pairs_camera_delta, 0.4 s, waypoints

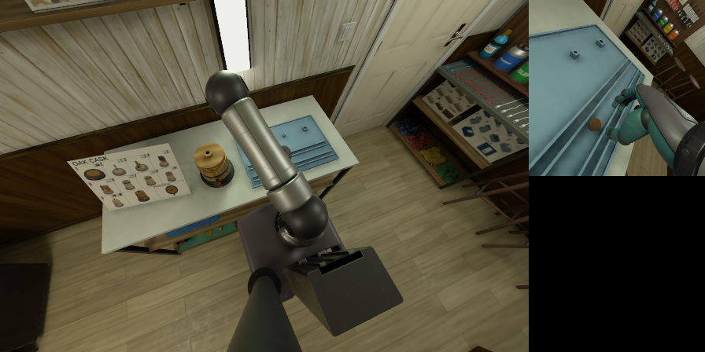R 90 -93 963, -1 44 90, 86 -45 22, 40, tips 15 19 124, 24 75 126, 6 75 125, -10 40 66, -21 39 60. Base. Camera 919, 0 -43 -90

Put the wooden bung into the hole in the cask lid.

position x=-24 y=-2 z=+7 rotation rx=+0.0 ry=+0.1 rz=+0.0 grip=-1 thumb thumb_x=+0 thumb_y=+0 thumb_z=+0 index index_x=+0 index_y=+0 index_z=+0 middle middle_x=+0 middle_y=+0 middle_z=+0 ring ring_x=-1 ring_y=+0 ring_z=+0 little little_x=+0 little_y=+0 little_z=+0
